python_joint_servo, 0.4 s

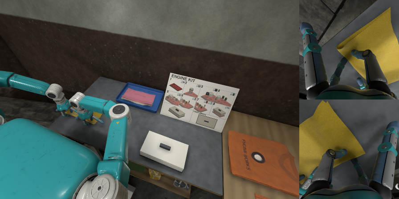R joints 94 -2 -79 72 -96 84 80, 362 143 13, 3 0 -100, -98 -21 -3, 17, tips 0 -15 124, 95 0 109, 0 15 123, -95 0 110. L joints 89 82 -101 130 -95 63 77, 359 317 13, 3 0 -100, 98 20 2, 16, tips 0 15 123, 94 0 111, 0 -15 123, -95 0 110. Torso joints 358. Base. Camera 31 -405 782, 64 25 -72, 39 -92 3
right.servo_j([1.636, -0.042, -1.371, 1.253, -1.670, 1.465, 1.402])
right.gripper.move(0.017)
right.move_thumb(0.000, -0.015, 0.124)
right.move_index(0.095, 0.000, 0.109)
right.move_middle(0.000, 0.015, 0.123)
right.move_ring(-0.095, 0.000, 0.110)
left.servo_j([1.549, 1.438, -1.758, 2.265, -1.659, 1.107, 1.341])
left.gripper.move(0.016)
left.move_thumb(0.000, 0.015, 0.123)
left.move_index(0.094, 0.000, 0.111)
left.move_middle(0.000, -0.015, 0.123)
left.move_ring(-0.095, 0.000, 0.110)
torso.move(0.358)
base.move(0.000, 0.000, 0.000)

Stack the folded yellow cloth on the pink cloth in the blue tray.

right.servo_j([1.601, -0.054, -1.330, 1.230, -1.713, 1.502, 1.380])
right.gripper.move(0.002)
right.move_thumb(0.000, -0.007, 0.123)
right.move_index(0.097, 0.000, 0.109)
right.move_middle(0.000, 0.007, 0.124)
right.move_ring(-0.096, 0.000, 0.109)
left.servo_j([1.585, 1.422, -1.794, 2.233, -1.628, 1.100, 1.316])
left.gripper.move(0.002)
left.move_thumb(0.000, 0.007, 0.123)
left.move_index(0.097, 0.000, 0.108)
left.move_middle(0.000, -0.006, 0.124)
left.move_ring(-0.096, 0.000, 0.108)
